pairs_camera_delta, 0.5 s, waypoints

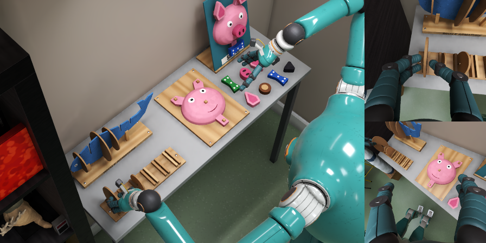R 216 -170 1913, -65 51 56, 8 -69 72, 126, tips 0 -75 146, 12 74 147, -12 74 147. L -220 261 1822, -51 9 86, 68 -58 46, 15, tips 0 16 146, 12 -16 147, -12 -15 147. Base. Camera 1778, 0 -56 -83

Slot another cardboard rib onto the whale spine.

R: position x=+0 y=+0 z=+0 | L: position x=+0 y=-1 z=+2 rotation rx=-0.7 ry=+0.2 rz=-0.1 grip=-15 thumb thumb_x=+0 thumb_y=-11 thumb_z=+0 index index_x=+0 index_y=+8 index_z=+0 middle middle_x=+0 middle_y=+8 middle_z=+0 | base forward=+0 left=+0 turn_left=+0.0
